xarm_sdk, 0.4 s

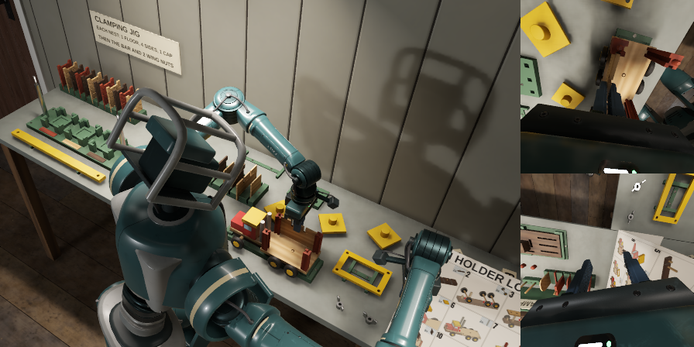R 389 -401 1043, 1 0 -100, 69 72 1, 56. L 401 -8 916, 0 1 -100, -91 -42 -1, 4. Base. Camera -234 -693 1983, 43 59 -68, 83 -55 4
right.set_servo_cartesian([388.7, -400.8, 1043.0, 179.5, 0.2, 136.1])
right.set_gripper_position(436)
left.set_servo_cartesian([400.9, -7.5, 915.9, -179.5, 0.6, -65.3])
left.set_gripper_position(32)
base.move(0.0, 0.0, 0.0)

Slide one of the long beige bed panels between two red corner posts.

right.set_servo_cartesian([388.5, -400.7, 1043.1, 179.5, 0.2, 136.1])
left.set_servo_cartesian([400.9, -7.5, 912.1, -179.5, 0.5, -65.3])
left.set_gripper_position(150)
base.move(0.0, 0.1, 0.0)
